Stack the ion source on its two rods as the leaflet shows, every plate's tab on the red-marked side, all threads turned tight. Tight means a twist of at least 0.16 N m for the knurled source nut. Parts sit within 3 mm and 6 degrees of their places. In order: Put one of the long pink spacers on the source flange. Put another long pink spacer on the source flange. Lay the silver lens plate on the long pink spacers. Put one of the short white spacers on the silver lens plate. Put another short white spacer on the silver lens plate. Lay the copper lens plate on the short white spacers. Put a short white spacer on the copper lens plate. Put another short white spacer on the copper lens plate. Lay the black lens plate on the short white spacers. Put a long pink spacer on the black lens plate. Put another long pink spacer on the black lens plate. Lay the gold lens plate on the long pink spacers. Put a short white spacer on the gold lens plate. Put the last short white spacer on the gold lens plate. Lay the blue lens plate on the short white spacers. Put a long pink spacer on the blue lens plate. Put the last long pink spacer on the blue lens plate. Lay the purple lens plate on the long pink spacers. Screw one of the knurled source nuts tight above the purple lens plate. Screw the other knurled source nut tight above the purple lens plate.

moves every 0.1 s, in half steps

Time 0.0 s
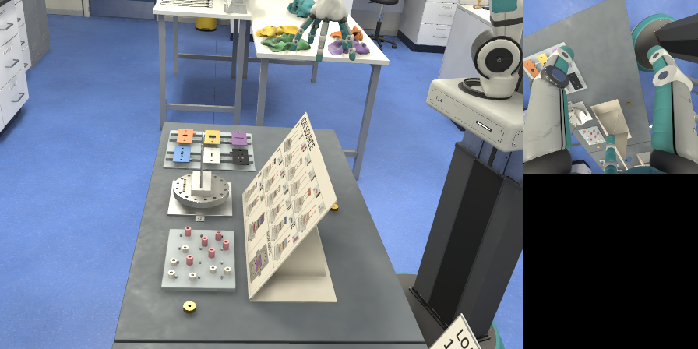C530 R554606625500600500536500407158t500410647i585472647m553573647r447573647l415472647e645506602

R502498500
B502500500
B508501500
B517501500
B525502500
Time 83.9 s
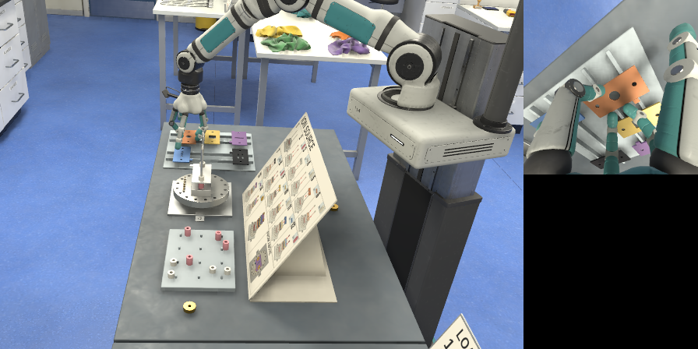C530 R455689638500600500600500509041t500473647i607465634m516525647r486525647l393465634e527563603

Ri494502505l506502505
Ri494502505l506502505
Ri494502504l506502504
Ri494502504l505501503
Ri494502504
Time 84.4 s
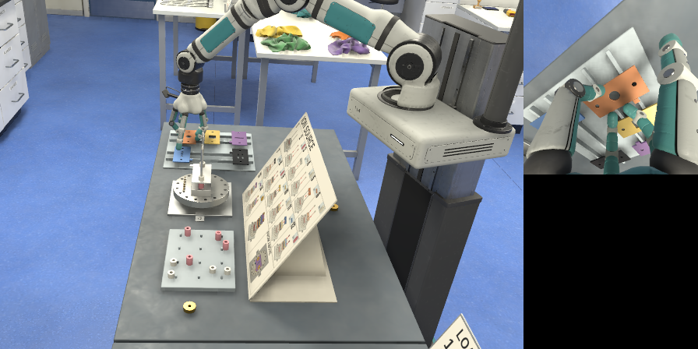C530 R455689638500600500600500509041t500473647i598468640m516525647r486525647l401468640e527562603

Ri494502504l504501503
Rl505502503
Ri498501501l504501502
Rl500500499
R504490498l501500500
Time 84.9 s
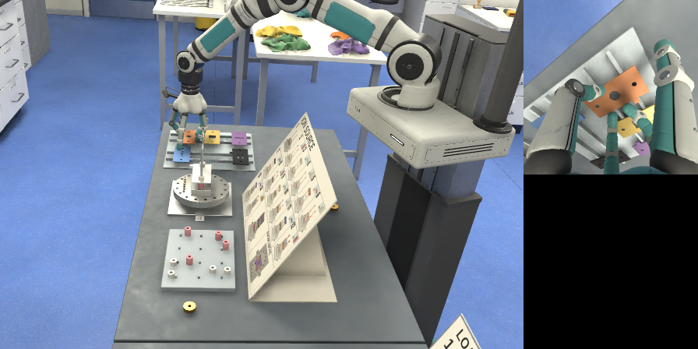C530 R455689638500600500600500509041t500473647i594470643m516525647r486525647l406469643e527563603

R504470498i498500501l503501501
R502442496502492500500i498501501l505502503
R505420486502478500500
R506416474500458500500
R508424464500438500500
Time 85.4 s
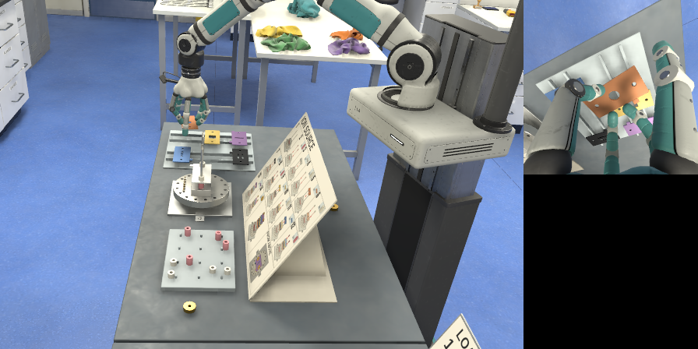C530 R456672634500600501595500531040t500472647i592470644m515525647r487524646l410471645e531551600

R511436455500428500500i498500500l501500500
R511442449500426500500
R512448443500426498500
R514452441500426498500i499500501l501500500
R514454437498424500500
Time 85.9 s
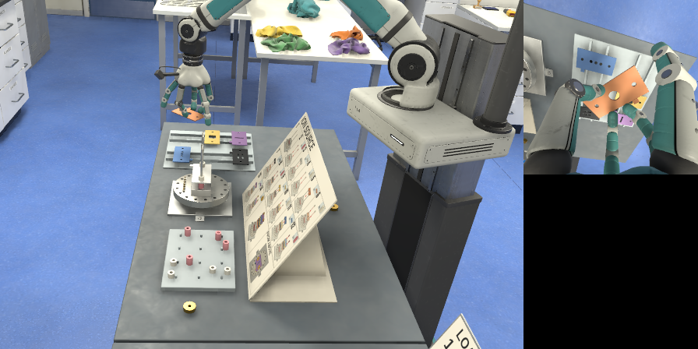C530 R458660622500600501559499581040t500472647i590471645m515525647r487523646l411471645e537538592

R514456435498424500500
R514460435500426500500
R514464433500426500500
R514466433500426498500
R514468431500426498500
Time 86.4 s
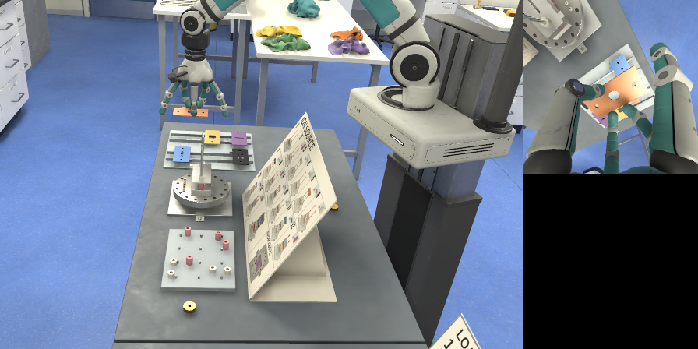C530 R462650604500600501492499600040t500472647i589471645m515525647r487524646l412471645e543528582

R514470431500426500500
R514472431498424500500
R514472429498424500500
R514474429500426500500
R516478429500426500500
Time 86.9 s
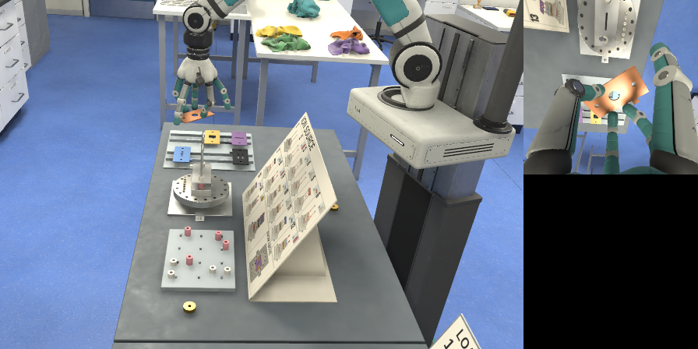C530 R466642583499600501425499566040t500472647i589471646m515525647r487524646l412471645e549522574

R516480429500426498500
R514482427500426498500
R514486427500426500500
R514490427498432500500
R516496427498446500500
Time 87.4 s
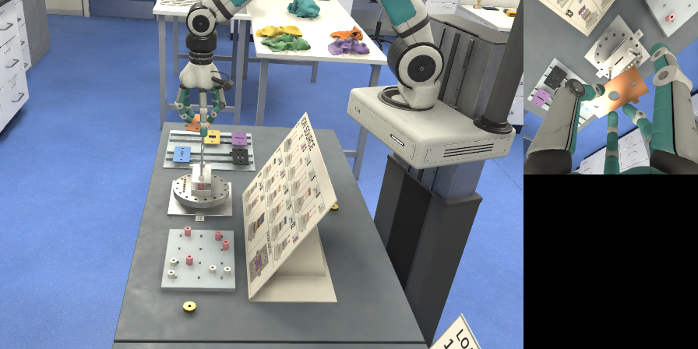C530 R469639563500600501400500505040t500472647i589471646m515524647r487524646l412471645e553518566

R514508441500466500500
R508518464500486500500
R505520486
R502512498
R502504502498500500500
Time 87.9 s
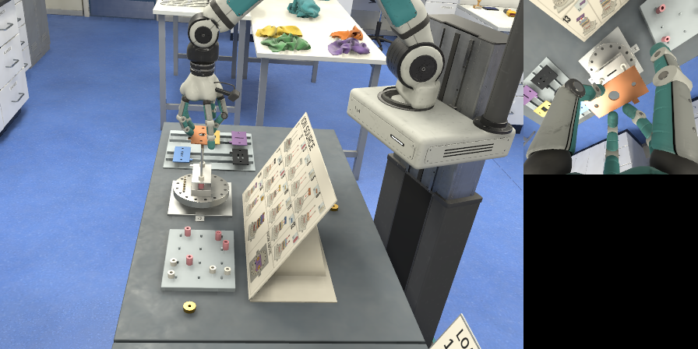C530 R471643556500600501400500495040t500472647i589471646m515524647r487524646l412471645e552519562

hold
hold
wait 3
R502498504
hold
hold
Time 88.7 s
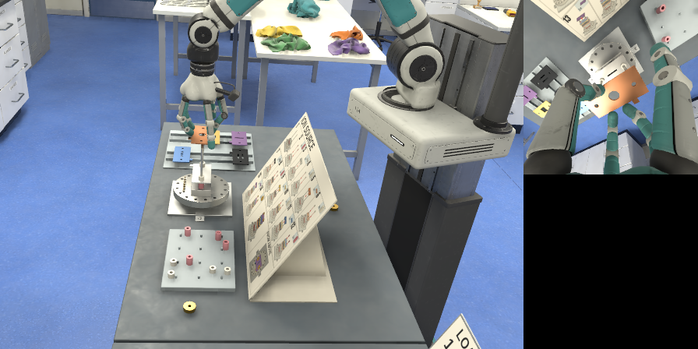C530 R471643556500600500400500495040t500472647i589471646m515524647r487524646l412471645e552519563

hold
R502500502500498500500
R502502502500494500500
R502504502500494500500
R502508500
R502508500
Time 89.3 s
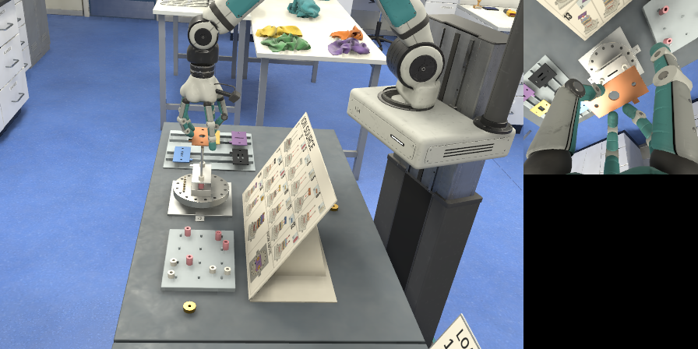C530 R471645556500600500400500492040t500472647i589471646m515524647r487524646l412471645e551519563

R502508502
R502506502
hold
R502500500
hold
hold
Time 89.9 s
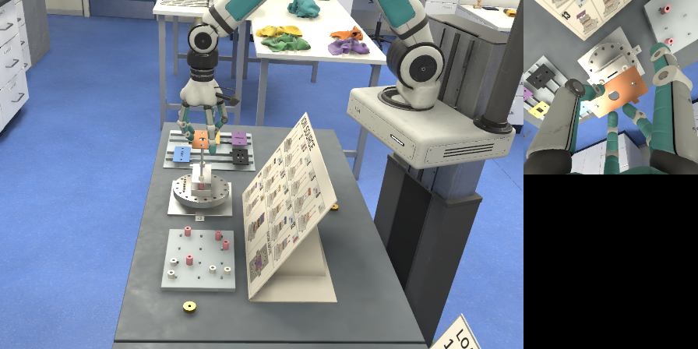C530 R471647556500600500400500492040t500472647i589471646m515524647r487524646l412471645e550520563

hold
R502500502
R502504502
R502508502
R502510502
R502508502
